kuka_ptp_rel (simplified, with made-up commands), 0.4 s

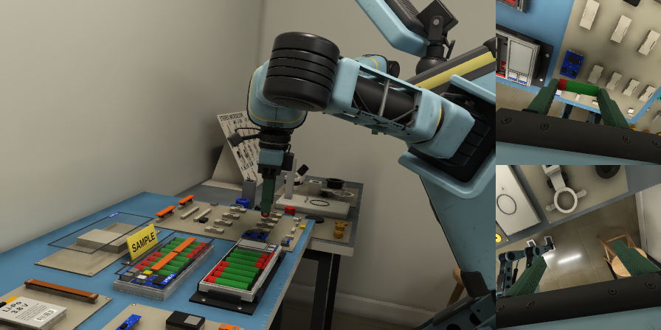R joints 133 -4 76 115 72 99 67, 305 -546 205, 0 0 -100, 0 -100 0, 110. L joints 143 53 -115 127 -83 77 87, 412 228 81, 0 0 -100, 28 -96 0, 64. Torso joints 353. Base. Camera 80 1151 341, 38 -91 -18, -91 -40 9

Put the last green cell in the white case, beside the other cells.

R: PTP_REL {A1 -0.06, A2 -0.04, A3 0.03, A4 0.03, A5 0.04, A6 -0.03, A7 0.02}
L: PTP_REL {A1 3.45, A2 14.65, A3 -3.45, A4 2.88, A5 -2.27, A6 4.04, A7 28.90}
L: GRIP(59.0)
